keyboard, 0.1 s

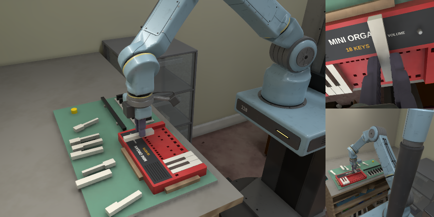R -57 434 638, 0 100 0, -46 0 89, 12. Base. Camera 514, 0 49 87, 100 0 0

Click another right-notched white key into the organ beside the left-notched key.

> d20 s8 x12
